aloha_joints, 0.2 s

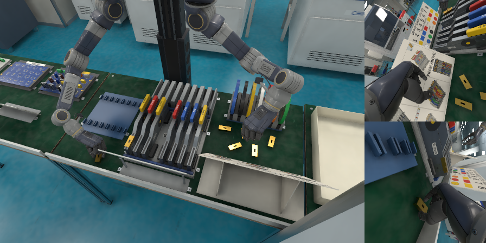R joints 34 54 -75 45 102 -60 -125, 604 -156 820, 46 14 -88, -28 96 0, 17, tips 15 24 124, 15 70 126, 6 44 74, -10 41 66, -22 39 60. L joints 82 56 -50 77 76 -91 -69, 439 503 1003, 12 12 -99, -71 70 0, 17, tips 15 -24 124, 15 -69 125, 6 -43 74, -10 -40 66, -22 -39 60. Torso joints 640. Base. Camera 927 424 1716, -55 -23 -80, -29 95 -7
[1.440, 0.971, -0.873, 1.343, 1.322, -1.593, -1.209, 0.18, 0.015, -0.024, 0.124, 0.015, -0.069, 0.125, 0.006, -0.043, 0.074, -0.010, -0.040, 0.066, -0.022, -0.039, 0.060, 0.593, 0.944, -1.308, 0.777, 1.773, -1.052, -2.179, 0.18, 0.015, 0.024, 0.124, 0.015, 0.070, 0.126, 0.006, 0.044, 0.074, -0.010, 0.041, 0.066, -0.022, 0.039, 0.060, 0.640, 0.000, 0.000, 0.000]

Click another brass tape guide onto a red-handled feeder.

[1.440, 0.971, -0.873, 1.343, 1.322, -1.593, -1.209, 0.19, 0.015, -0.024, 0.124, 0.015, -0.069, 0.125, 0.006, -0.043, 0.073, -0.010, -0.040, 0.066, -0.021, -0.040, 0.059, 0.590, 0.939, -1.305, 0.769, 1.772, -1.049, -2.187, 0.18, 0.015, 0.024, 0.124, 0.015, 0.070, 0.126, 0.006, 0.043, 0.074, -0.010, 0.041, 0.066, -0.021, 0.039, 0.059, 0.640, 0.000, 0.000, 0.000]
